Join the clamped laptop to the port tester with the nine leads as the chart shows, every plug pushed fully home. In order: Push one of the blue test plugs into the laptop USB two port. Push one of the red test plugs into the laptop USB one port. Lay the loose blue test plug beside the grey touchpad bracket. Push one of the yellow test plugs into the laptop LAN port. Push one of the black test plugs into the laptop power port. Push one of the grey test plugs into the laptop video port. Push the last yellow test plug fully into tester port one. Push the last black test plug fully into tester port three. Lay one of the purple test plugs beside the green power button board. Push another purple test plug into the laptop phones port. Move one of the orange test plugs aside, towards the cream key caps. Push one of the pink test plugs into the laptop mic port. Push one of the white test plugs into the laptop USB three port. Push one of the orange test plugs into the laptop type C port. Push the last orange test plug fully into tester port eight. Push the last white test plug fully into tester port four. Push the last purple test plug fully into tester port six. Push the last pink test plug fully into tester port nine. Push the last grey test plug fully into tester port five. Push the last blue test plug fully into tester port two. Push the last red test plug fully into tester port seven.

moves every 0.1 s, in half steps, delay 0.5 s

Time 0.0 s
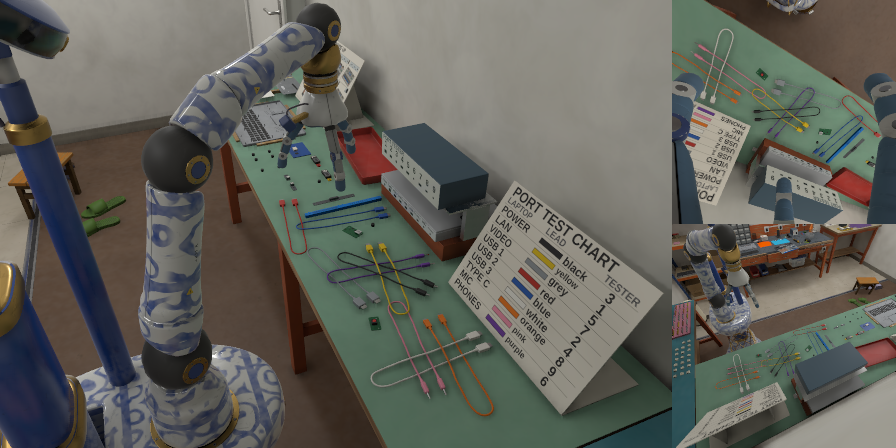C535 R495624478500600500464500593142t500418647i571541647m429541647e446589419

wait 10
B502504500
B507514499
B514527499
B520539498
B525547498
B528552497
B528553497
B526550497
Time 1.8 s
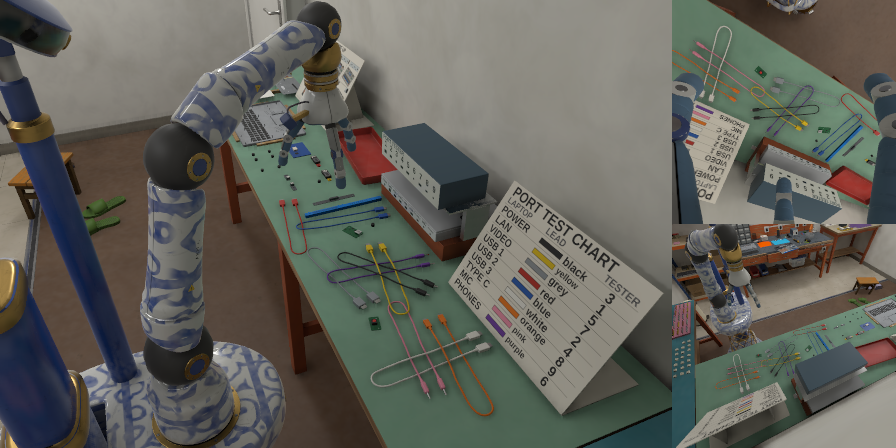C535 R495624479500600500464500593142t500418647i571541647m429541647e446589421

B522542498
B517532499
B510519499
hold
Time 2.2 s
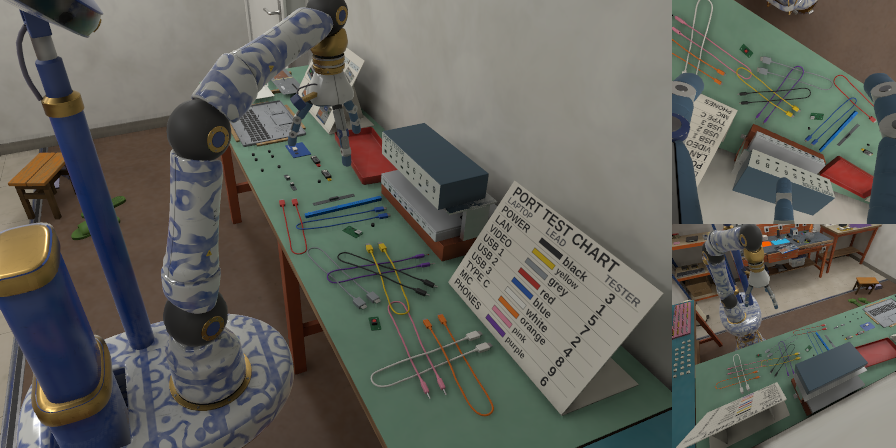C535 R498624504500600500465500594142t500418647i571541647m429541647e449589442

hold
hold
hold
hold
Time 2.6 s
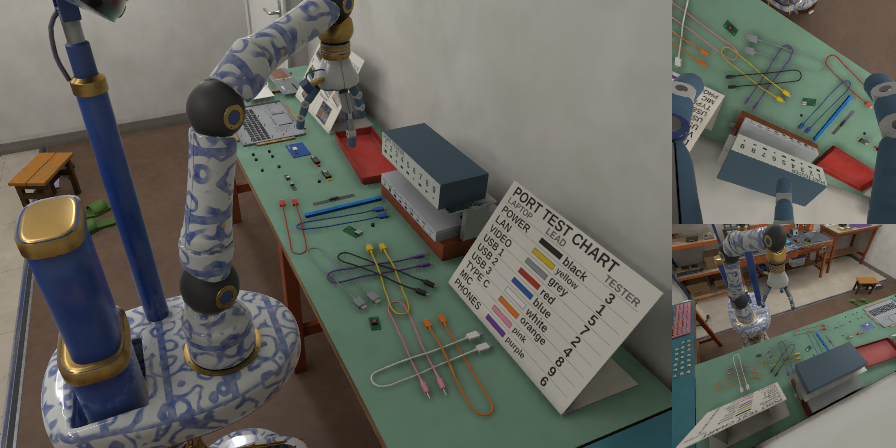C535 R501624521500600499465500594142t500418647i571541647m429541647e451589461

hold
hold
hold
R507512521500508500500t500505500i495497500m505497500
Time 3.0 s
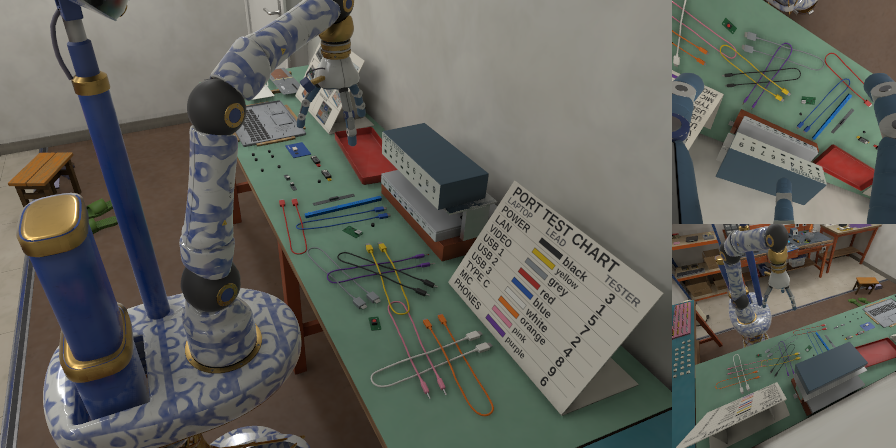C535 R501624522500600500465500594142t500418647i571541647m429541647e451589463

R514530541500518503500t500511500i491495500m509495500
R520554562501534506500t500512500i490494500m510494500
R521570567502546507500t500510500i491495500m509495500
R521580564505554507500t500507500i491495500m509495500
R520584559507556508500t500505500i491495500m509495500
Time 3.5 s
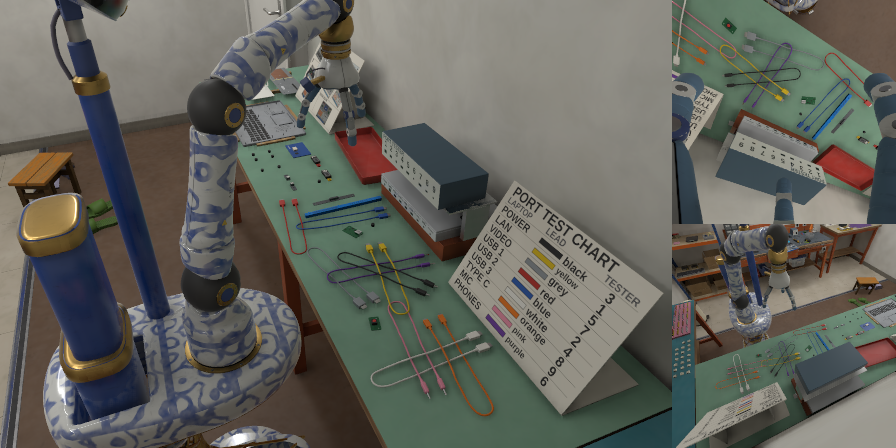C535 R501624522500600500465500594142t500418647i571541647m429541647e451589463

R517584549508558506500t500505500i491495500m509495500
R516580545508558506500t500506500i491495500m509495500
R512578543508558506500t500507500i491494500m509495500
R512578540509558505500t500508500i491494500m509494500
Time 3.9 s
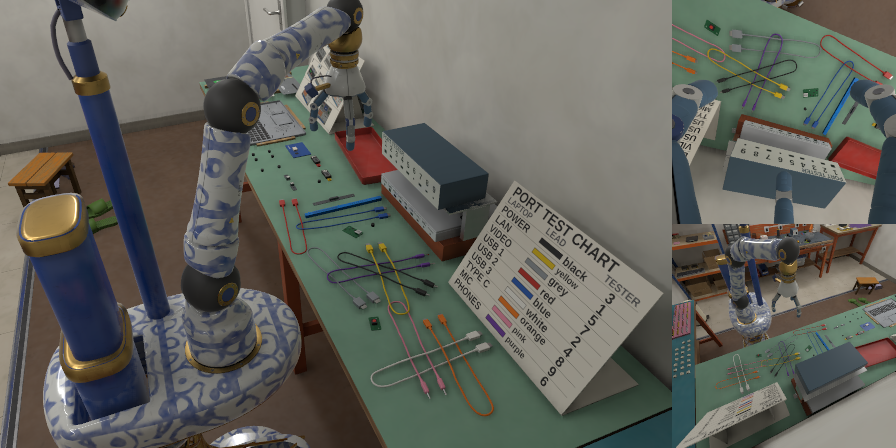C535 R504632531497600500482500598125t500429647i561535647m439535647e457592471

R513574535509558502500t500508500i490494499m510494499
R511570531509558502500t500508499i490494494m510494495
R509568530510558503500t500508500i489494491m510494491
R509566527512558501500t500508500i489494487m511494487
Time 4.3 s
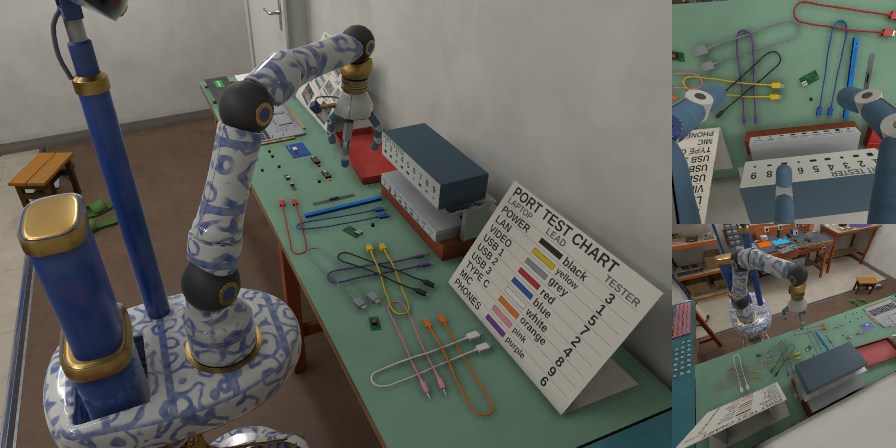C535 R508651544493600506527496596102t500437647i550529647m450529647e461594476

R507562523510558500500t500510496i490495491m510494490
R506560522508560499500t500512491i491495494m510495494
R506556522510558497500t500512488i491495498m509495498
R505554519510558497500t500512489i491495499m509495499
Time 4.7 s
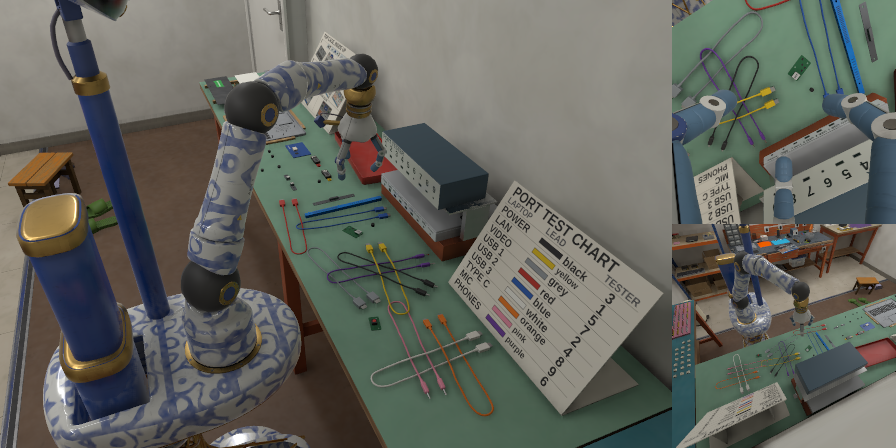C535 R511667552494599514564493576078t500447647i538522646m461522646e463596480

R504554518510558497500t500510494i490494500m509494500
R503552515509558495500t500507497i495497500m505497500
R503550515509558495500t500505500i496497500m504497500
R503550515508558493500t500505500
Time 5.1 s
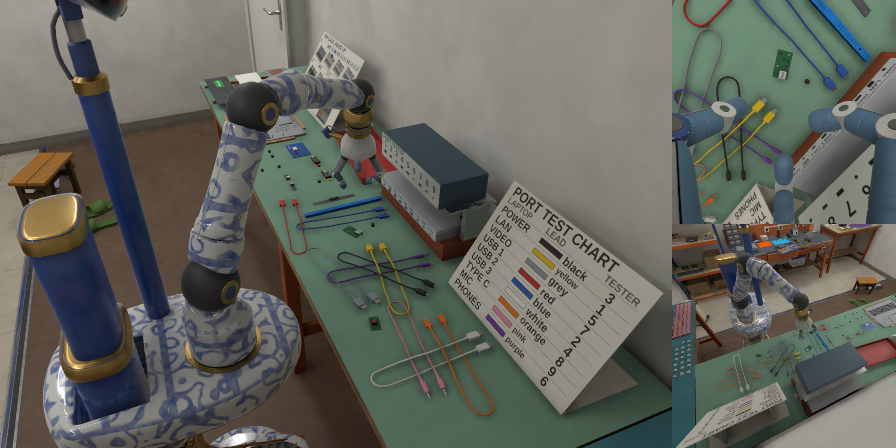C535 R512679556500598520587491548054t500457645i527516634m473515634e463597483

R503552515508558493500t500505500m502499500
R502550517506558492500t500507500e460526555
R502552517506556492500t500506500
R504554518503552492500t500505500
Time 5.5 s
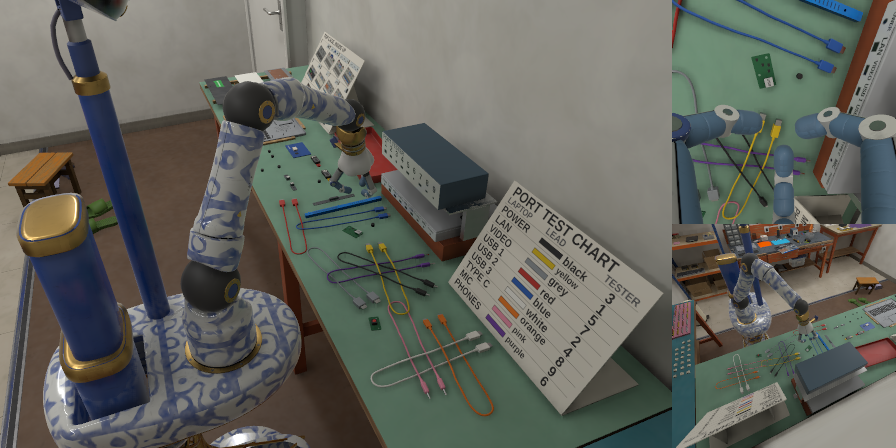C535 R514692561512596524599487502027t500472633i516509633m484509633e460599487

R509554515502540494500t500501499i497499499m502499499
R511548511501524496500t500503498i494497497m505497497
R509530505502510497500t500501500i500501500m500501500
R504510501501504498500m499501501
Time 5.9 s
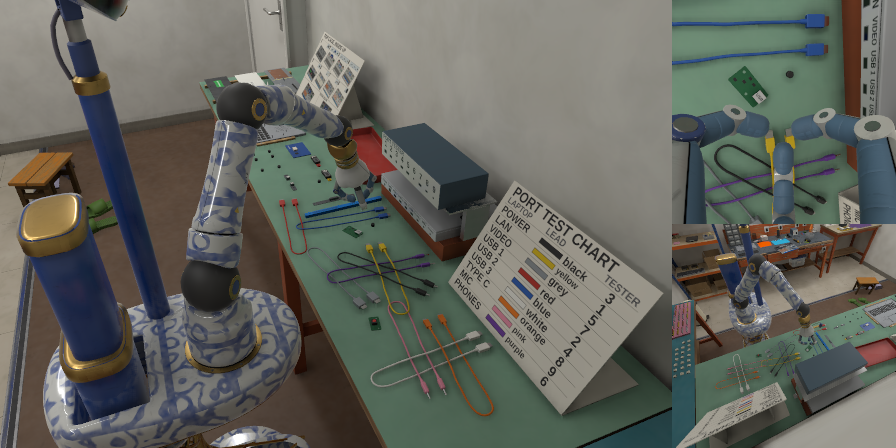C535 R515703564525595521591484461020t500478633i514508633m486508633e454603496

Rt500500501i503502501
hold
R500500500500498500500i501500500m498501500
R503502505500488500500
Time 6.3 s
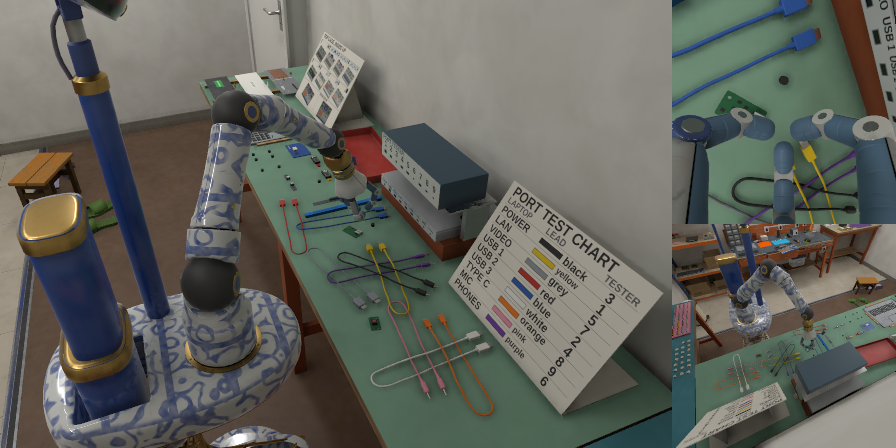C535 R516712567533593514576482438015t500483632i513507633m487507633e450611508

R508506509500478500500t500499500i502501500m498501500
R512512514499466502500
R513514515499456502500t500497500i502501500m498501500
R515516517499452502500
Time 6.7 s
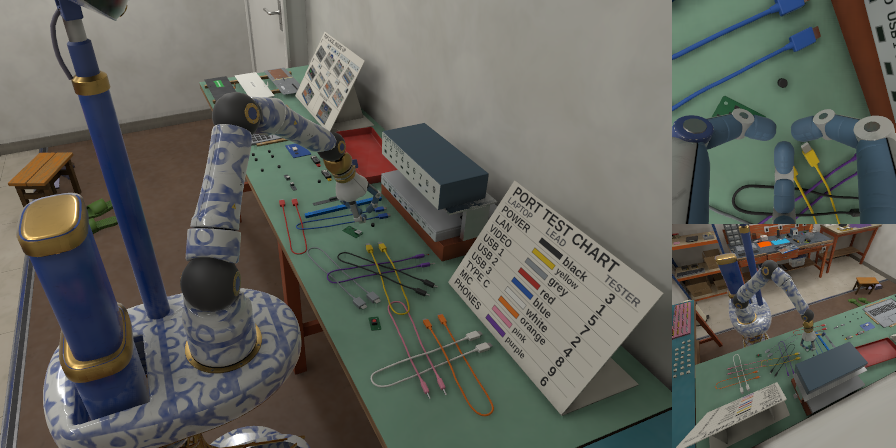C535 R517715567535593513574482435015t500484633i513508632m487508633e449612509

R515516520499450502500i502501500m498501500
R517516521498448503500t500498500
R517516521498448503500t500498500i502502500m498501500
R517516521499450504500i502501500
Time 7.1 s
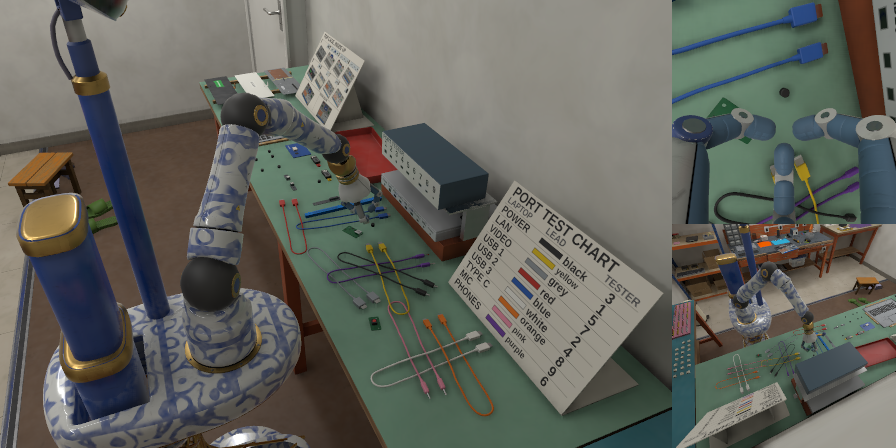C535 R519717570531593518585481450018t500483633i515509632m485509633e454612508

R514520518500454503500
R511530511500468500500
R505538507500482500500
R500528503
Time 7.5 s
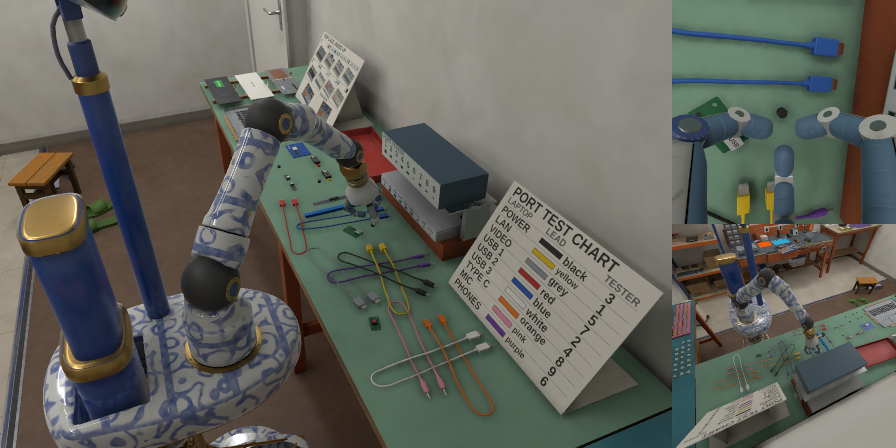C535 R522720574522594526597482484023t500480633i517510632m483510633e466614505

hold
hold
hold
hold
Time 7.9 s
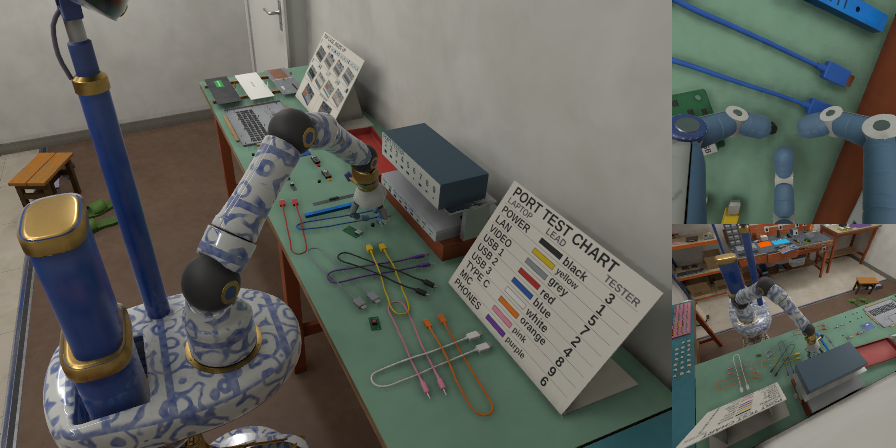C535 R524725577513595530598483510025t500479633i518510632m482510633e477619503

R500502500
R500506500502502501500
R501508498
R501506498
R500500500
hold
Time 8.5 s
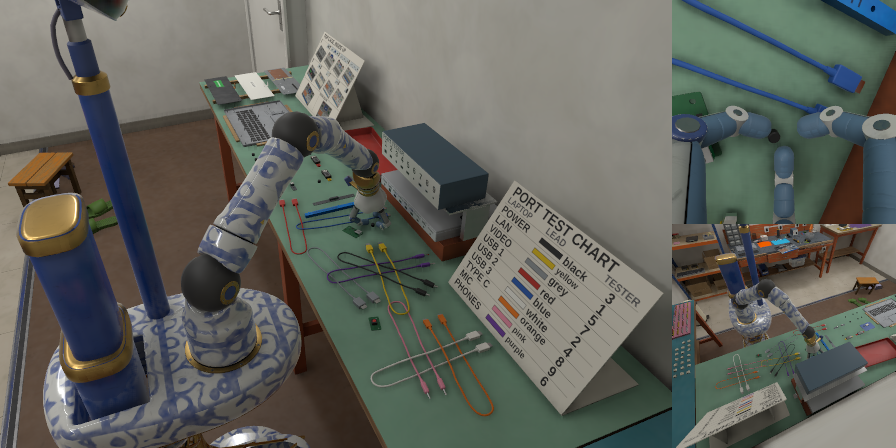C535 R524728578512595530598483513026t500479633i518510632m482510633e479621504

Rm499500500
hold
Rt500499500
hold
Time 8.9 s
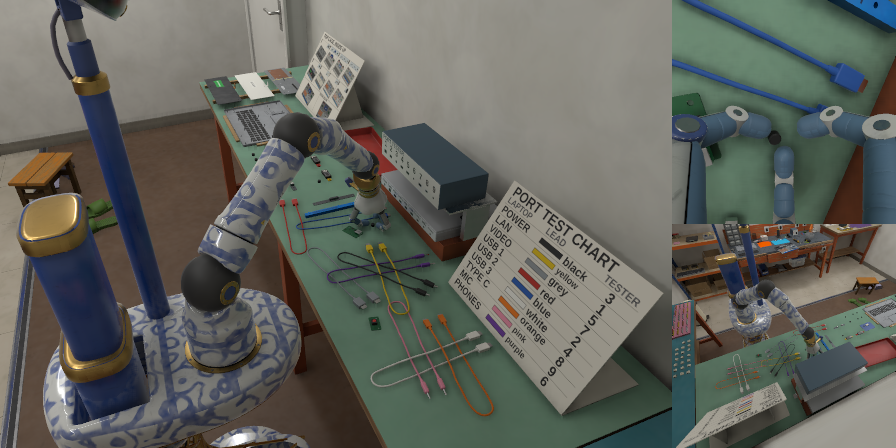C535 R524729578512594531598484512025t500479632i518510632m482510632e480622504

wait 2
R497500500
Rt500505500i496498500m504498500
hold
Ri496498500
Rt500504500i496498500m504498500
Ri496498500m504498500
Rt500501500i499499500m501499500
Rt500501499i497498498m503498498
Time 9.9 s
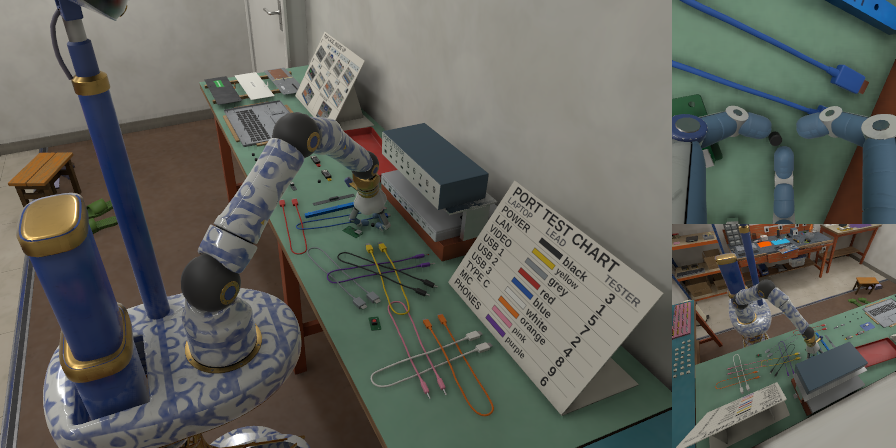C535 R524729578512594531598484512023t500481632i517510632m483510632e479622504

Rt500503498i495497497m505497497
Ri494497496m506496496
Rt500504498i495497497
Rt500504498
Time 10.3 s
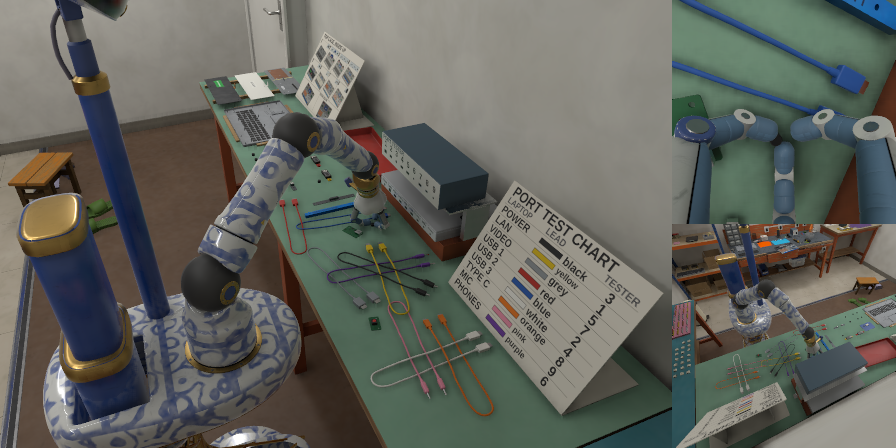C535 R524729578512594531598484512013t500485632i512507633m488508632e479622504

Rm504495497
Rt500504498m504494497
hold
hold
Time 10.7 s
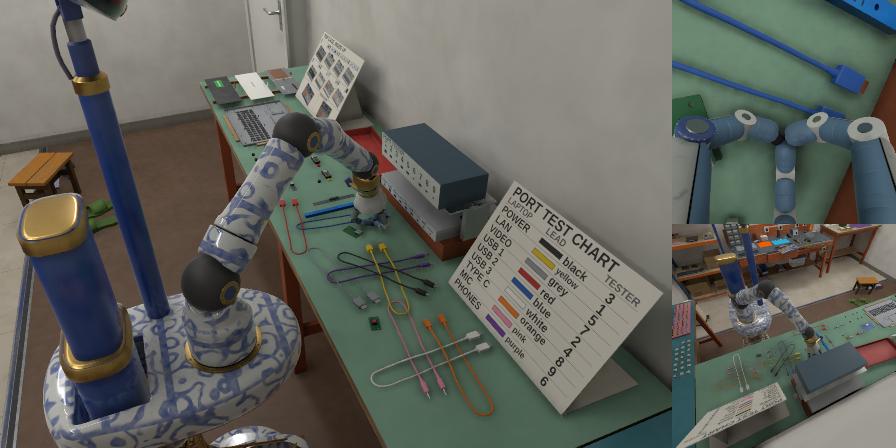C535 R524729578512594531598484512008t500486632i508505630m490508632e479622504

R503496500
R508490499t500504498i500500501m502494497
R518490499m501494497
R531494499t500503499i501501502m501494498
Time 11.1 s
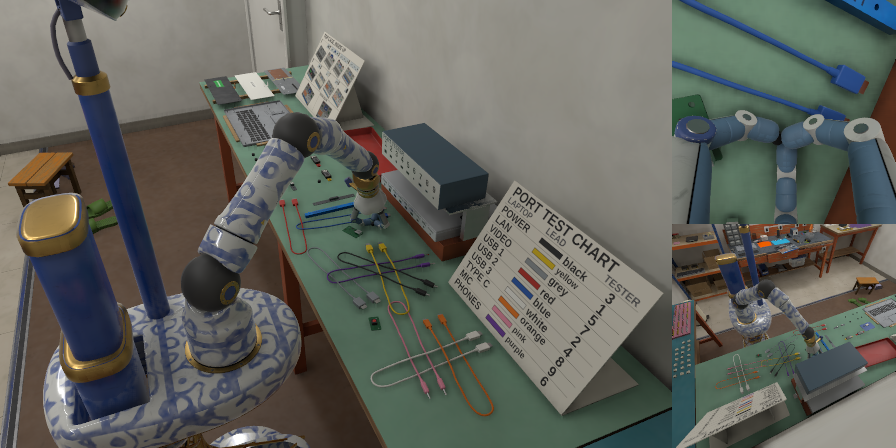C535 R524729578512594531598484512006t500486632i506503628m491508632e479622504

R538500497m500494498
R542500495i502501501
R532504497t500502499m501496498
R520508498i502501501m501497498
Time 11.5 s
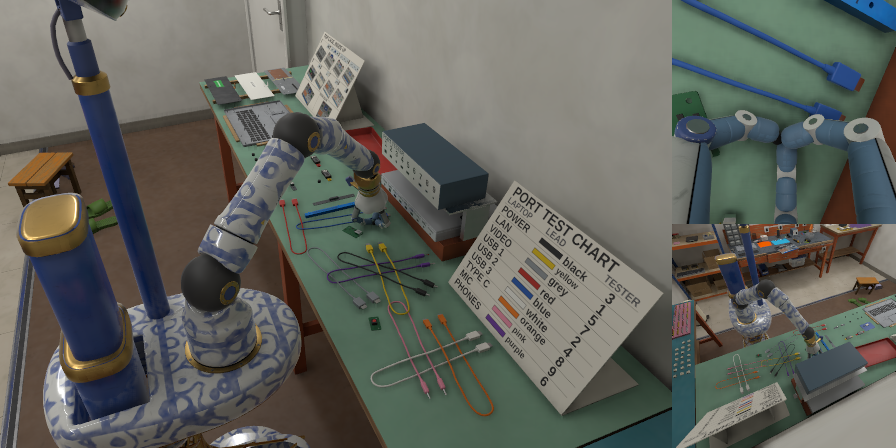C535 R525728578512594531598484512006t500486632i506503629m491508632e480622504

R507508501
hold
R500500500m502497498
Rt500503498i499500499m503496497
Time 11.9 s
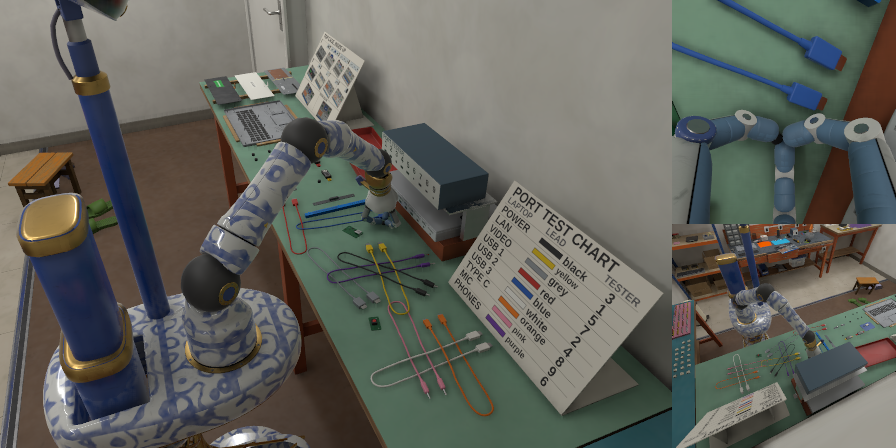C535 R533728577512594531598484512008t500486633i507504630m489507633e483624503

Ri499499499
R500500500t500501499m502498499
Rt500499500i501500500m499500500
Ri502501501
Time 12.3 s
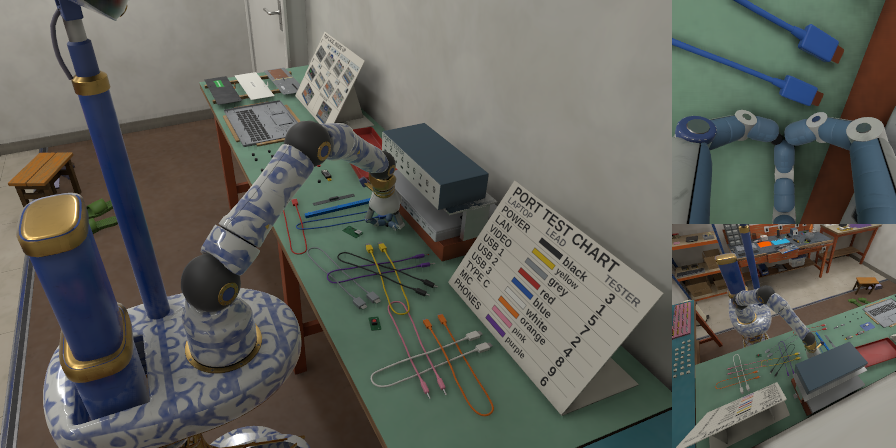C535 R534729577512594531598484512009t500486633i508505631m488507633e485626503

Rt500498500i503502501m498501500
Rt500497500i503502501m497501500
Rt500496500i504502500m496502500
Rt500496500i506504501m496502500
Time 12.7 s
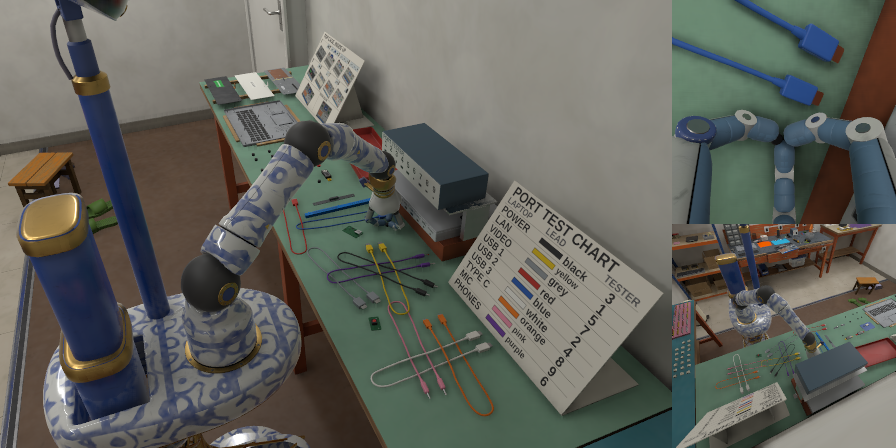C535 R534729577512594531598484512008t500486632i508504630m488507633e485626503

hold
Ri504503501
hold
R498488499
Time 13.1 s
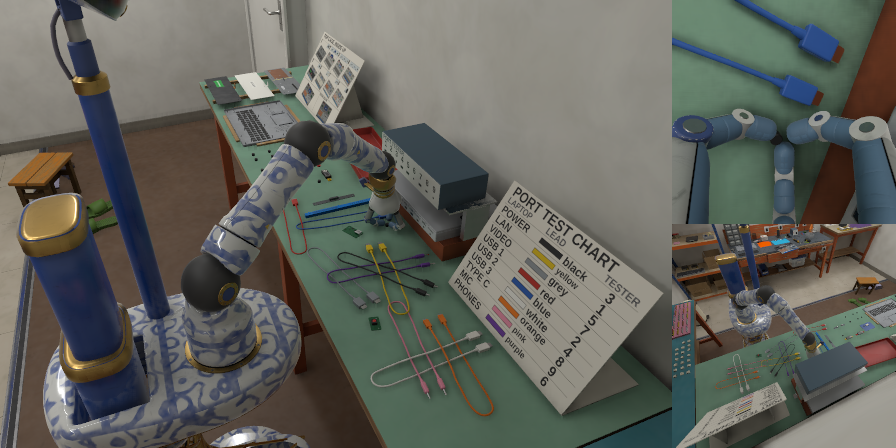C535 R534729577512594531598484512014t500483632i511506631m486508633e485626503

R494470498500504500500t500501500
R484462498504516498500
R473470499508530496500
R467478500511542493500t500501499i499499499m502499499
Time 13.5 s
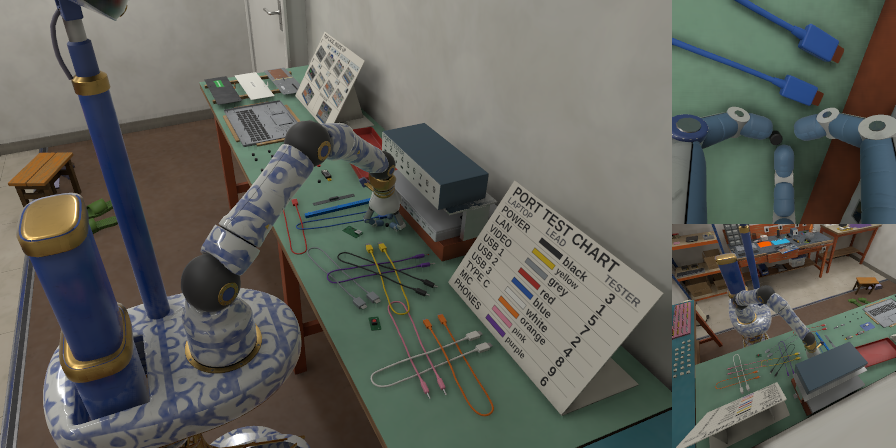C535 R534729577512594531598484512022t500480632i516510632m484510632e485626503

R463480499511546493500t500503499i496497498m505497498
R462478500510548490500t500501500i500499500m501499500
R462478500510550490500t500502500i497498499m503498499
R460478502510550487500t500501501i500500501m500500501
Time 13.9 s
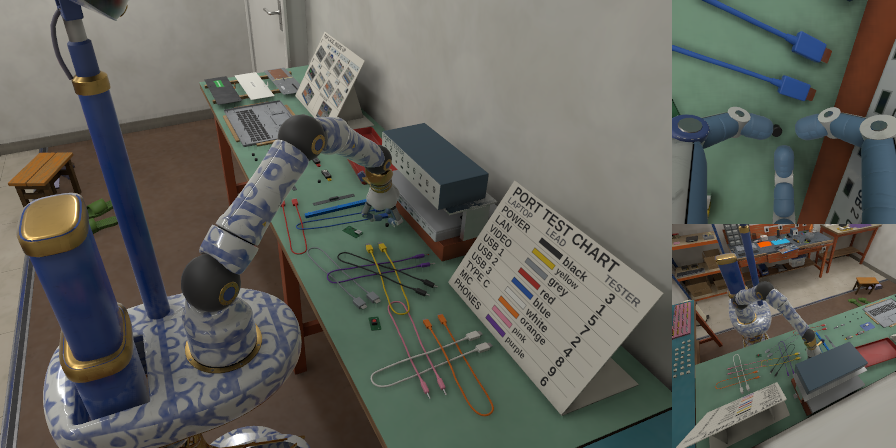C535 R533725577514594531598483508022t500481632i517510632m483510632e482622503

R462480500507548488500t500501500i499500500m502499500
R466482501506540489500t500503499i496498499m504498498
R476486502503532490500t500501500i499500500m501500500
R487490500502520491500t500502499i497498499m503499499
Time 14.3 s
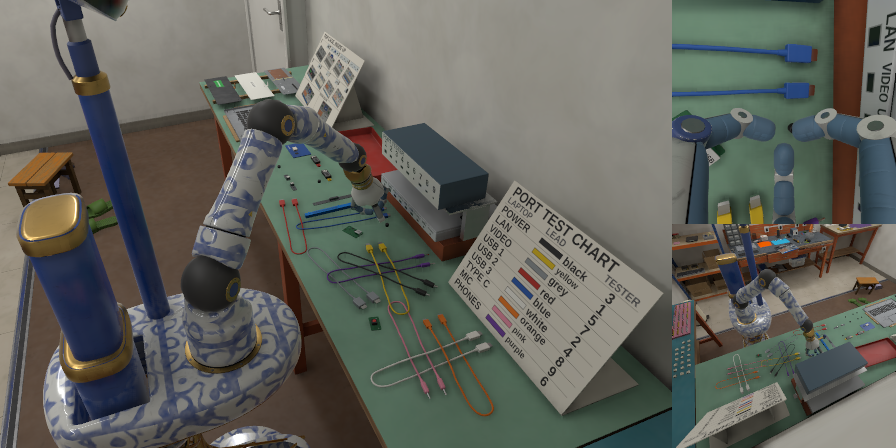C535 R525720577531590531593478471017t500483632i515508631m486508632e467615506

R493496499t500499501i502501502m498501502
hold
R500500500
hold
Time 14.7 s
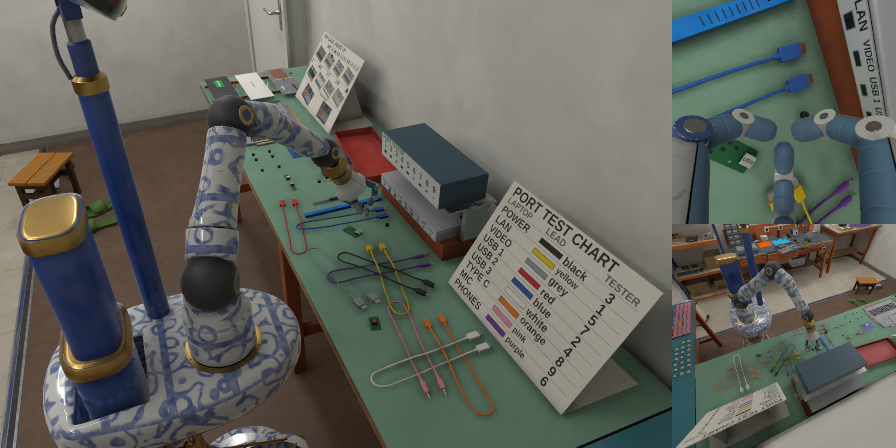C535 R519715577546585525578475443013t500485632i513507631m488507631e446615512

R509510507500502500500
R524524521500504500500
R537542534500506500500
R546554541500508500500
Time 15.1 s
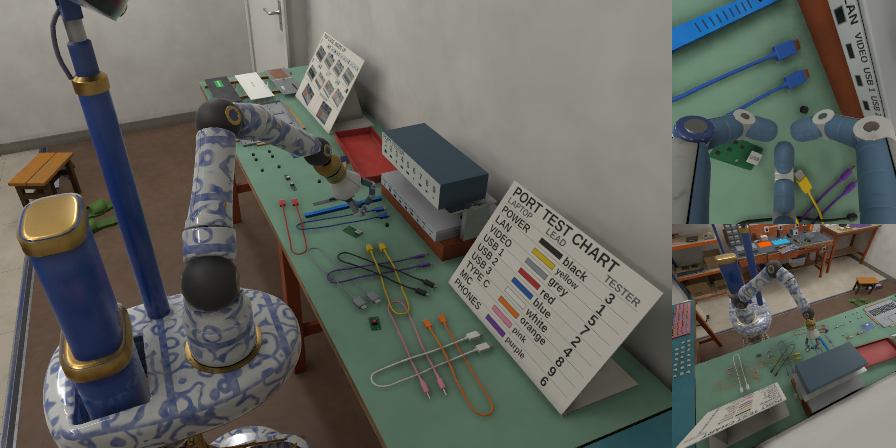C535 R518714576550584522574473438014t500485632i513508632m487507632e439617514

R543558533500506500500
R528550519
R512532507
R504514501
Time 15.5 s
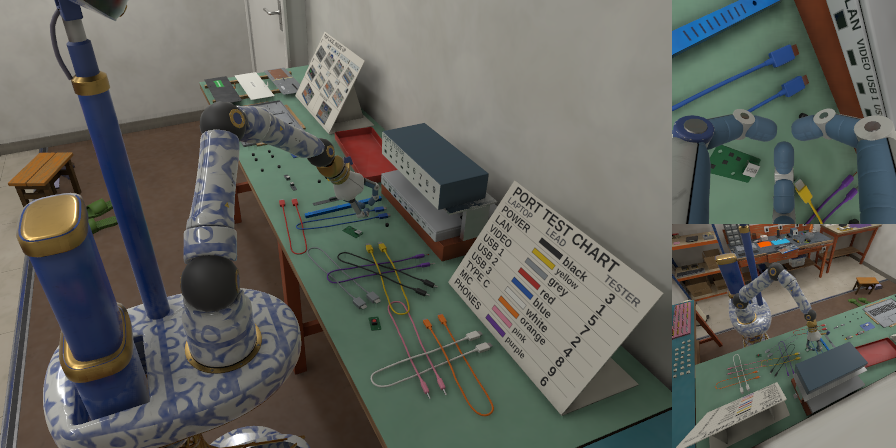C535 R521718579550584521572473437015t500485632i514508633m487508633e440620516

hold
Rt500499501m499500500
Rt500500501i499500500
Rt500504501i496497500m504497501
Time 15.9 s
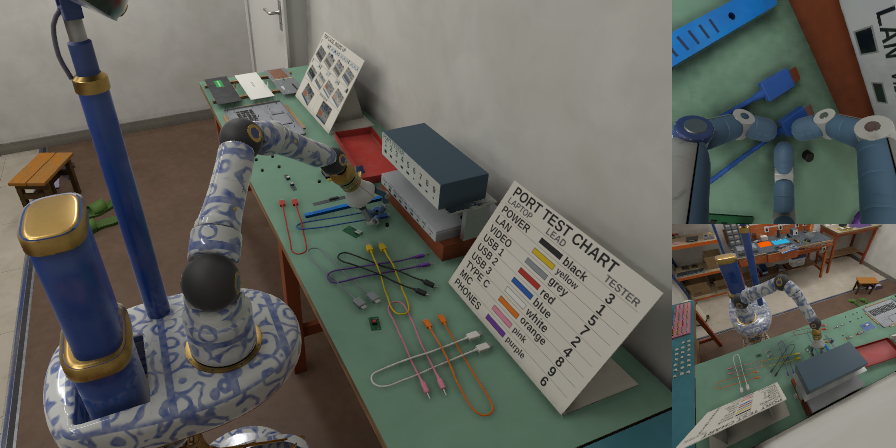C535 R528729585551584519570472434015t500485632i514508633m487508633e447633524

Rm503498501
Rt500505500i496497500m504497500
Rt500505500i495498500m504496500
Rt500505500i495498500m504496500
Rt500500499i499500499m501498499
Rt500505496i494497496m506495495
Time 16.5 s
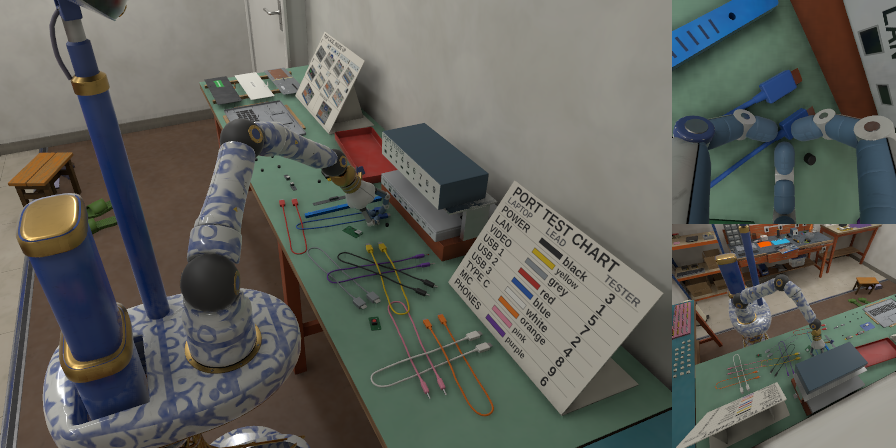C535 R528729585551584519570473434014t500485632i514508633m487508632e448633524

Ri493497496
Rm506495496
Ri496497498
R503500500t500505497i496497498m506496496
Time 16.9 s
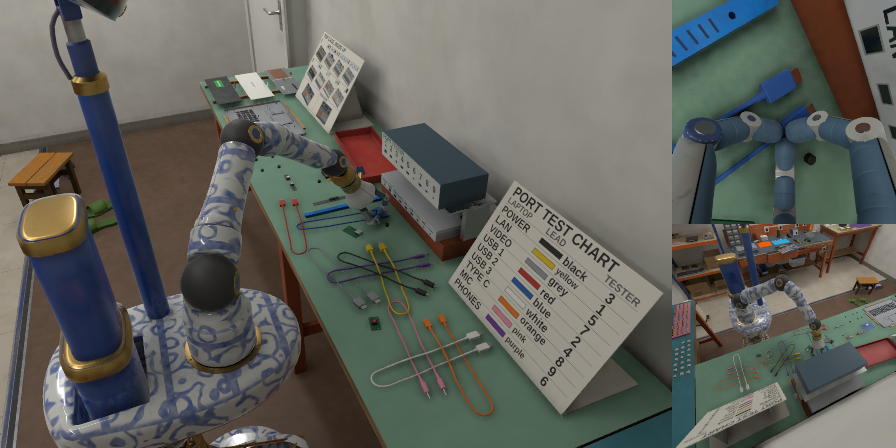C535 R528729585551584519570473434006t500490634i509505633m490507634e447633524

R503494500t500506497i495497497m507495495
R500486500
R500478500t500507496i494497496m508494494
R500476500t500507495i493496495m509494493
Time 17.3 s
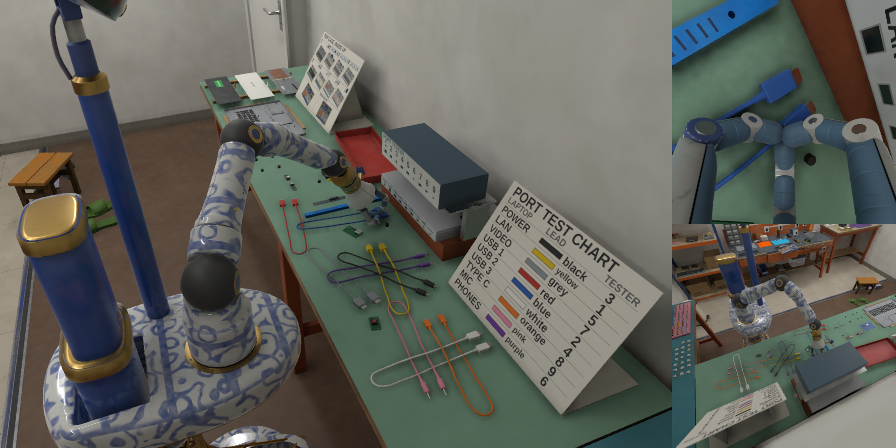C535 R528729585551584519570473434001t500491632i506503631m492506632e447633524

R500476500t500508495m510493492
R498480499t500508494i492495494m511493491
Rt500509493i491495493
Ri490494493m512492490
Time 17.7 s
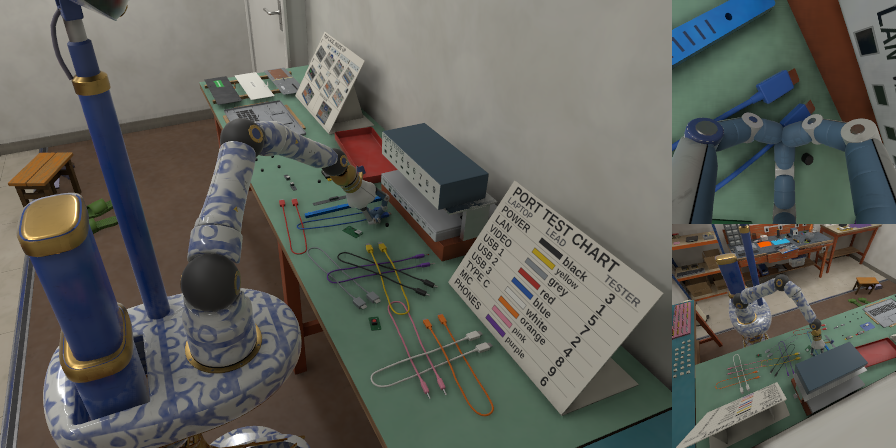C535 R529728585551584519570472434001t500491633i505503631m492506633e447633524

hold
Rt500510492i489493491m513491488
R500486500
R498464499t500512492i488493490m515490487
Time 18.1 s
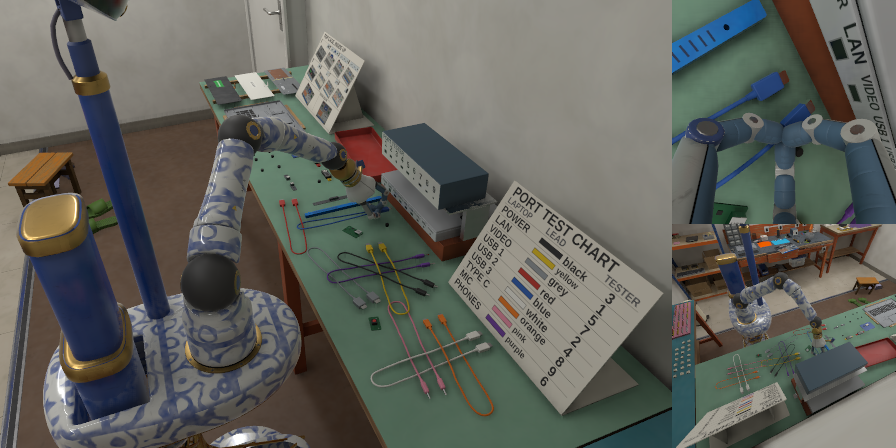C535 R528723585551584519570473434000t500491633i505503631m492506633e447630523

R485442490t500512491i487492489m516490486
R467426477
R450422466500502497500t500513490i486491488m517489485
R436428458i485491487m518489484
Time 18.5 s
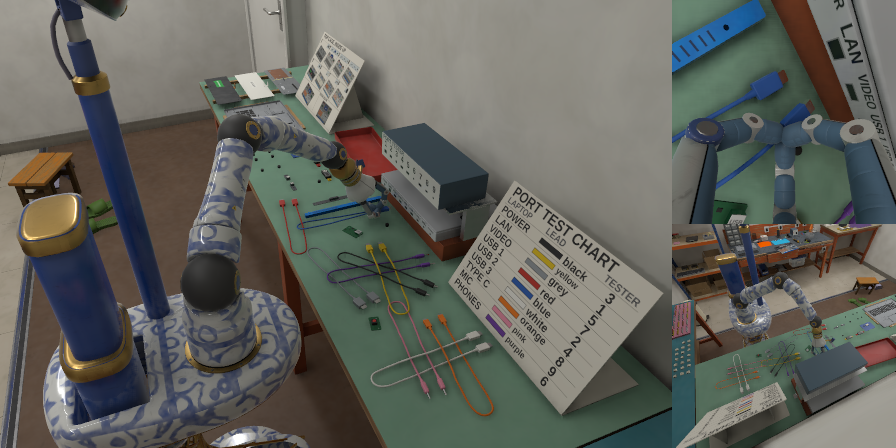C535 R528723585551584519570472434000t500491633i505503631m492506633e447630523

R433440445498504496500t500514489i485491486m518488483
R443454430498504493500t500515488i484490485m519488482
R486478436497506490500i483490484m519488481
R542506459498506493500t500516487m520487480
